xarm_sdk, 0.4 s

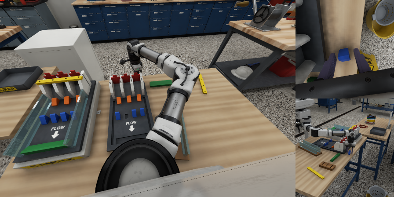R 841 -39 26, 0 1 -100, 97 24 0, 42. Base. Head -10 52. Camera 244 -14 508, 61 -11 -78, -18 -98 0
arm.set_servo_cartesian([840.8, -39.3, 26.5, 179.9, -0.3, 103.6])
arm.set_gripper_position(328)
base.move(0.0, 0.0, 0.0)
head.move(-10.4, 51.5)

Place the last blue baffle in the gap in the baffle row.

arm.set_servo_cartesian([840.5, -39.5, 23.8, 179.8, -0.3, 103.6])
arm.set_gripper_position(18)
